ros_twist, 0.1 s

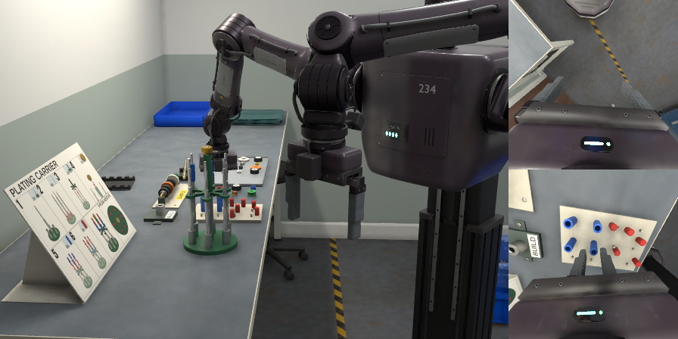R 55 -699 75, 0 0 -100, -83 56 0, 26. L 506 77 315, 0 0 -100, 0 100 0, 110. Base. Camera 1198 642 659, -67 -69 -28, -72 70 -1

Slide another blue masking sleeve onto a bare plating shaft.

right_twist: {linear: {x: 0.000, y: 0.000, z: -0.051}, angular: {x: 0.00, y: 0.00, z: 0.00}}
right_gripper: {position: 0.026}
left_twist: {linear: {x: 0.000, y: 0.000, z: 0.000}, angular: {x: 0.00, y: 0.00, z: 0.00}}
left_gripper: {position: 0.110}
cmd_vel: {linear: {x: 0.000, y: 0.000}, angular: {z: 0.00}}
